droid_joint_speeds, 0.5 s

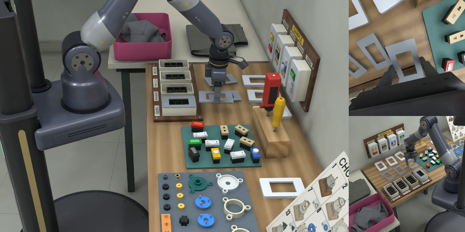R joints 14 46 90 0 44 15, 499 -107 77, 0 0 -100, -49 -87 0, 69. Torso joints 532. Base. Camera -271 -1237 943, 38 72 -58, 89 -46 2

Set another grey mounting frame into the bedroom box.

[-0.52, -0.27, 0.53, -0.01, -0.26, 0.40, 0.47, 0.000, 0.000, 0.000, 0.000]
